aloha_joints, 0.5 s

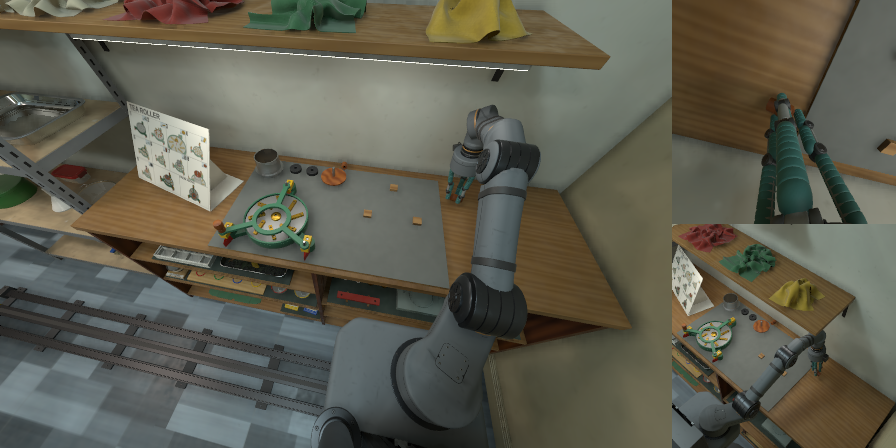R joints 30 -26 54 53 -34 86 96, 681 -159 42, 1 -15 -99, -84 53 -9, 30. Torso joints 690. Base. Camera 12 182 674, 58 11 -81, 18 -98 0
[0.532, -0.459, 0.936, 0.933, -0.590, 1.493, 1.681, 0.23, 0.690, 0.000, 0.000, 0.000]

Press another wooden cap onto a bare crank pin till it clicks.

[0.708, -0.722, 0.711, 1.298, -0.242, 1.360, 1.671, 0.14, 0.689, 0.000, 0.000, 0.000]
